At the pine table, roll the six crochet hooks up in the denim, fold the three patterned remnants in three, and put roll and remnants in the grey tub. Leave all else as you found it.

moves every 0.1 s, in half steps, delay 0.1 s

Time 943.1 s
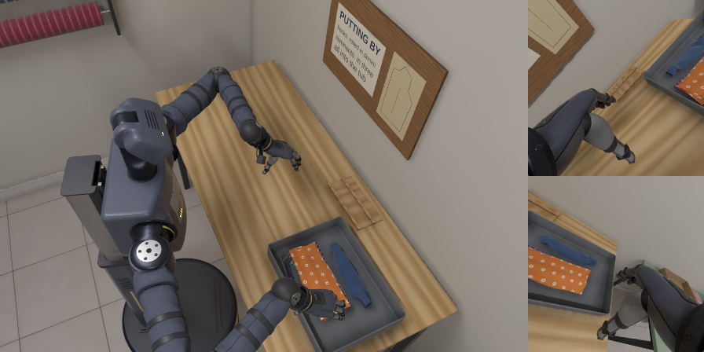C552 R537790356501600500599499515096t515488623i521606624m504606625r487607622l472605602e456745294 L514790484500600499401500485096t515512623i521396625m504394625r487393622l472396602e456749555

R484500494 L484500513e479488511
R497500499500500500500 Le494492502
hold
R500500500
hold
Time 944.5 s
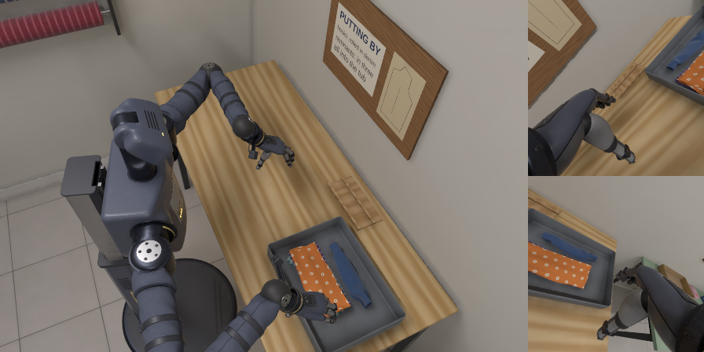C552 R532790355500600500599500514096t515488623i521606624m504606625r487607622l472605602e452746293 L510790488501600500401501486096t515512623i521396625m504394625r487393622l472396602e451747558

done
